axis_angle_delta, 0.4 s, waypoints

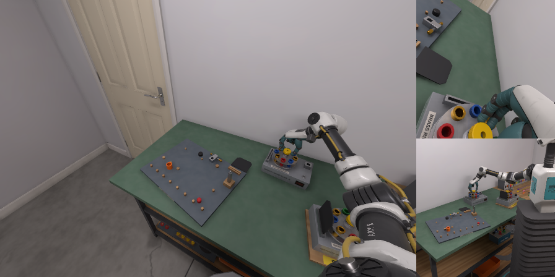R 462 -612 993, 0 0 -100, 96 28 0, 33, tips 15 23 124, 24 70 125, 6 70 125, -10 40 66, -21 39 60. Base. Head -22 38. Camera 75 -40 1524, 72 -29 -62, -38 -93 0

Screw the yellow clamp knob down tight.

position: 0.2 0.1 0.0; rotation: 0.01 0.00 1.00 15.3; gripper: 1.4; thumb: 0.0 0.6 0.0; index: 0.0 -0.3 0.0; middle: 0.0 -0.3 0.0; ring: 0.0 0.0 -0.1; little: -0.1 0.1 -0.1
base: 0.0 0.0 -0.1
head: 0.5 0.0
